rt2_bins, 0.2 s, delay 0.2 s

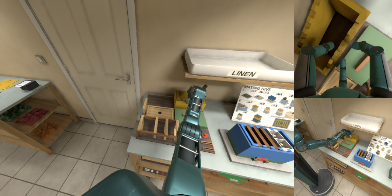R 719 337 990, 38 10 -92, -63 -70 -33, 52, tips 0 -34 152, 30 17 152, -30 17 152. Base. Head 55 42. Camera 78 69 1543, 43 61 -67, 82 -57 0

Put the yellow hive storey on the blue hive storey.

0 128 128 117 128 128 128 165 128 128 128 128 128 128 128 128 128 128 128 128 128 128
